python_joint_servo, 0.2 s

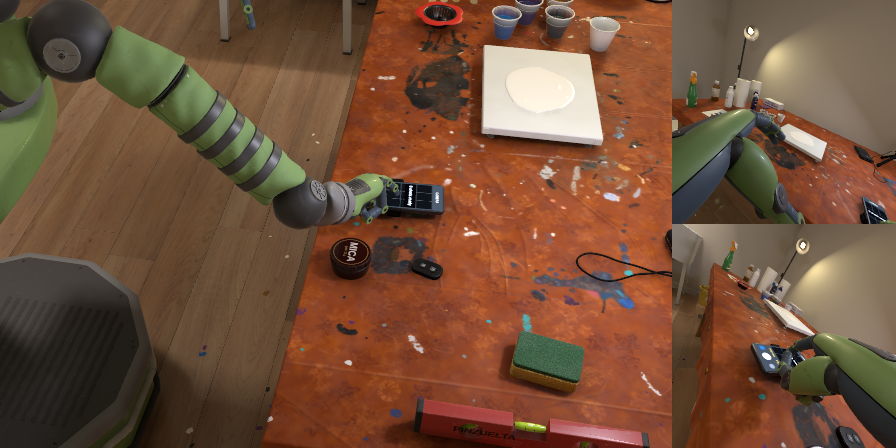R joints -26 68 -31 76 -78 -42 56, 790 35 8, 20 28 -94, 55 76 34, 0, tips 35 91 109, 27 118 144, 5 30 68. L joints 0 4 -26 144 -16 -43 44, 561 372 221, 70 -39 -60, -62 -75 -24, 118, tips 15 27 141, 23 -110 144, 6 -110 144. Torso joints 383. Camera 874 -954 953, -10 72 -69, 99 16 2
right.servo_j([-0.446, 1.194, -0.546, 1.327, -1.353, -0.731, 0.981])
right.gripper.move(0.000)
right.move_thumb(0.035, 0.091, 0.109)
right.move_index(0.027, 0.118, 0.144)
right.move_middle(0.005, 0.030, 0.068)
left.servo_j([-0.005, 0.073, -0.446, 2.507, -0.274, -0.754, 0.776])
left.gripper.move(0.118)
left.move_thumb(0.015, 0.027, 0.141)
left.move_index(0.023, -0.110, 0.144)
left.move_middle(0.006, -0.110, 0.144)
torso.move(0.383)

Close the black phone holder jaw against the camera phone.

right.servo_j([-0.489, 1.220, -0.580, 1.290, -1.469, -0.688, 1.122])
right.move_index(0.026, 0.084, 0.151)
left.servo_j([-0.005, 0.071, -0.446, 2.505, -0.274, -0.749, 0.775])
torso.move(0.382)
